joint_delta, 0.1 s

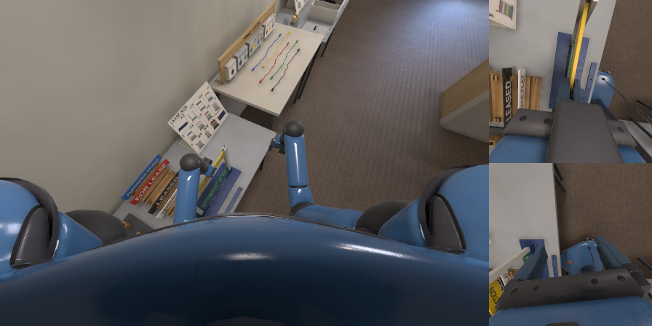R joints -2 7 104 1 -103 -157, 502 -198 314, 14 2 -99, -35 -93 -7, 94. L joints -6 -12 119 7 -91 -23, 414 155 291, 26 -15 -95, -50 -87 0, 9. Torso joints 845. Base. Camera 91 -2 1049, 43 -1 -90, -3 -100 0

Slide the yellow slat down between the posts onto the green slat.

L499491443500567493491 B500500500
